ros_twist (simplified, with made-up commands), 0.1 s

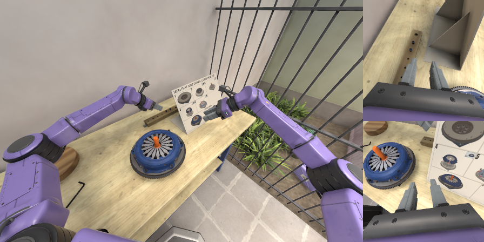R 615 -21 1029, 5 76 -64, 100 -6 0, 32. L 683 262 998, 60 -41 -69, -54 -84 3, 32. Base. Camera 132 16 1427, 72 14 -68, 19 -98 0

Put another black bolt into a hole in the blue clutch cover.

right_twist: {linear: {x: 0.000, y: 0.000, z: 0.000}, angular: {x: 0.00, y: 0.00, z: 0.00}}
right_gripper: {position: 0.032}
left_twist: {linear: {x: 0.179, y: -0.003, z: -0.119}, angular: {x: -0.05, y: -0.21, z: -0.32}}
left_gripper: {position: 0.032}
cmd_vel: {linear: {x: 0.000, y: 0.000}, angular: {z: 0.00}}
